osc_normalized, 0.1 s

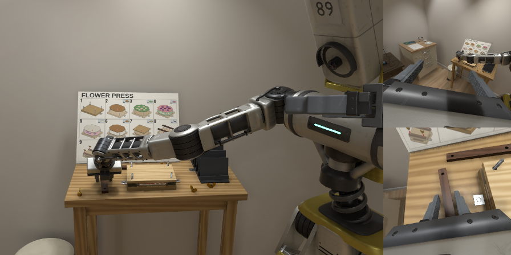R 453 -630 17, -16 -62 -76, -97 25 0, 35. L 410 202 473, 32 -93 -20, -94 -29 -20, 110. Base. Camera 787 512 576, -49 -82 -29, -86 50 5

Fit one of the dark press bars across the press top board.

[0.000, 0.000, 0.000, 0.000, 0.000, 0.000, 1.00, 0.000, 0.000, 0.000, 0.000, 0.000, 0.000, -1.00, 0.000, 0.000, 0.000]
